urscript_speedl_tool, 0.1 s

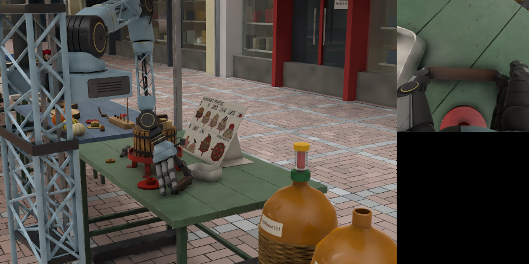R -76 676 2029, 47 86 -19, -38 0 -92, 138, tips 0 -82 177, 30 109 169, 0 79 180, -30 107 171. Camera 707, 0 23 97, 100 1 0

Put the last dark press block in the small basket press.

speedl(in_tool([0.027, -0.005, -0.052, 0.00, 0.00, 0.00]), a=5)
rq_move(50)
set_thumb([0.000, 0.000, 0.000])
set_index([0.000, 0.000, 0.000])
set_middle([0.000, 0.000, 0.000])
set_ring([0.000, 0.000, 0.000])
